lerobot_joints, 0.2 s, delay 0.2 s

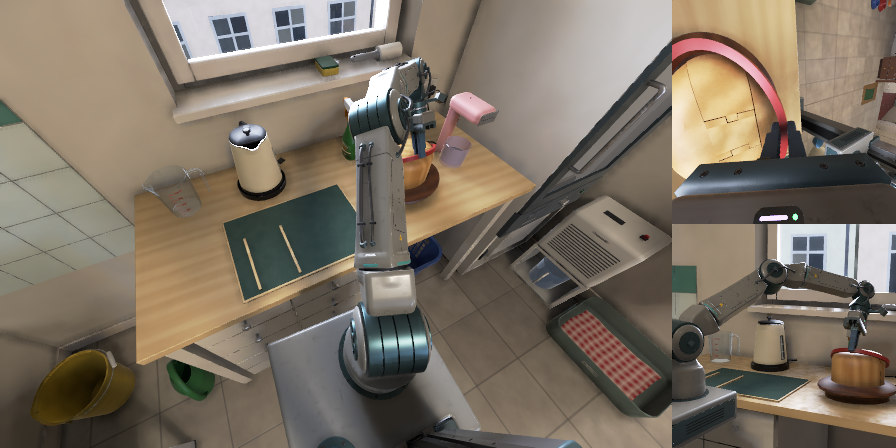R joints 17 57 -37 55 6 96 41, 507 -372 186, -52 -5 -85, -85 -5 52, 10. Torso joints 572. Base. Head -22 53. Camera -8 122 695, 56 -23 -80, -37 -93 0
{"j1.pos": 17.0, "j2.pos": 56.6, "j3.pos": -36.7, "j4.pos": 55.0, "j5.pos": 6.3, "j6.pos": 96.4, "j7.pos": 40.9, "grip.pos": 9, "t1.pos": 572.2, "forward.pos": 0.0, "left.pos": 0.0, "turn_left.pos": 0.0, "pan.pos": -22.0, "tilt.pos": 53.0}

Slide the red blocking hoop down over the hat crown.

{"j1.pos": 17.1, "j2.pos": 56.4, "j3.pos": -36.6, "j4.pos": 55.2, "j5.pos": 6.6, "j6.pos": 96.0, "j7.pos": 40.8, "grip.pos": 22, "t1.pos": 572.1, "forward.pos": 0.0, "left.pos": 0.0, "turn_left.pos": 0.0, "pan.pos": -22.0, "tilt.pos": 53.0}
